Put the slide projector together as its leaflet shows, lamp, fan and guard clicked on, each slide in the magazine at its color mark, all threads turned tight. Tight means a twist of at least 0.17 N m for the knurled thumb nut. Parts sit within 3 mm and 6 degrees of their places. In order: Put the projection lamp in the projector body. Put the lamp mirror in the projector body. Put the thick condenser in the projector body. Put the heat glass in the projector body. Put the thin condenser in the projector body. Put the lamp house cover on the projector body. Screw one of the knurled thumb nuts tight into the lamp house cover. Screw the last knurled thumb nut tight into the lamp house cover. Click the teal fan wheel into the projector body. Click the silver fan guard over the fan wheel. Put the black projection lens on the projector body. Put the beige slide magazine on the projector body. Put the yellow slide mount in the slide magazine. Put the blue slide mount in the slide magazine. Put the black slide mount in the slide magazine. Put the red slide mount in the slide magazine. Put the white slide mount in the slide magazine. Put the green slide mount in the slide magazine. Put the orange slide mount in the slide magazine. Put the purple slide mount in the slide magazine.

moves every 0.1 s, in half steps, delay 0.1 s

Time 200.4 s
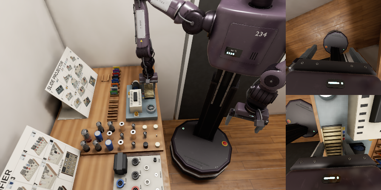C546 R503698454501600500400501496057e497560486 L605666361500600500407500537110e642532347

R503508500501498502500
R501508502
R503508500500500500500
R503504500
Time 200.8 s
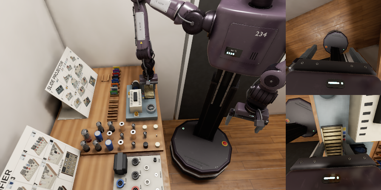C546 R503700454500600500400500495057e496562485 L605666361500600500407500537110e642532347

R503498500
hold
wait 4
R503498503500500500510
hold
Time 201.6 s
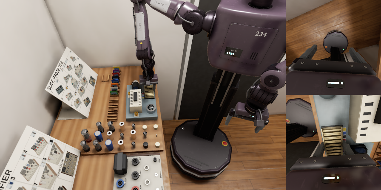C546 R503700454500600500400500495057e496562485 L605666361500600500407500537110e642532347

hold
R503498500
hold
hold
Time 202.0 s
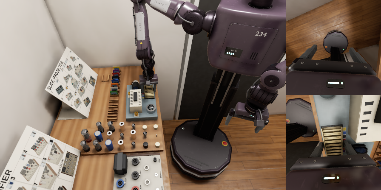C546 R503700454500600500400500495067e496562485 L605666361500600500407500537110e642532347

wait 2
R503484500
R501468502
R499450506
R491440515
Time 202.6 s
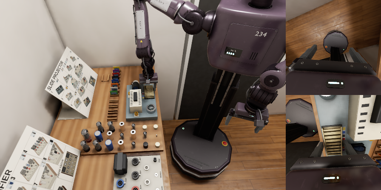C546 R503696454500600500400500495067e499555486 L605666361501600500407500537110e642532347

R471448537
R450466559500500500497
R437486574
R432498578
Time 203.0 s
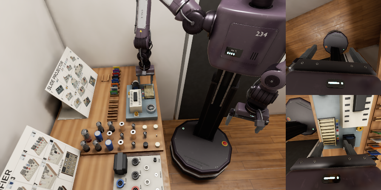C546 R494686464500600500400500495067e506545486 L605666361500600500407500537110e642532347

R430502579e502502506
R432502578
R434500577
R435500578
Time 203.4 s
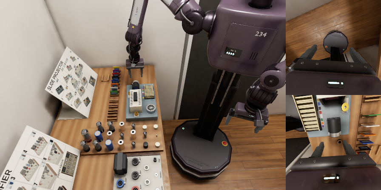C546 R478687481501600500400501495064e505546487 L605666361501600500407500537110e642532347

R434502577
R432502578
R432502578
R432502578500502503500
